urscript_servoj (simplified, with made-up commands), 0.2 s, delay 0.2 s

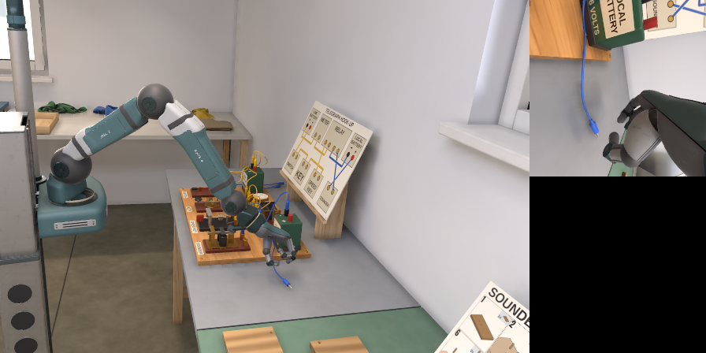R joints 33 44 101 -17 -49, 608 -370 59, 8 -59 -81, 100 7 4, 12, tips 18 28 106, 17 66 108, 6 44 74. Torso joints 649. Base. Camera 38 -1443 755, 39 86 -33, 92 -39 7
servoj([0.5705, 0.7727, 1.7556, -0.2907, -0.8516])
rq_move(224)
set_thumb([0.018, 0.028, 0.106])
set_index([0.017, 0.066, 0.108])
set_middle([0.006, 0.044, 0.074])
set_torso([0.649])
set_base([0.000, 0.000, 0.0000])

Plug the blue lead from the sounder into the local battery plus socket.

servoj([0.5792, 0.8138, 1.6838, -0.2562, -0.8855])
set_thumb([0.017, 0.028, 0.106])
set_index([0.017, 0.067, 0.108])
set_middle([0.006, 0.044, 0.075])
set_base([0.000, 0.000, -0.0003])
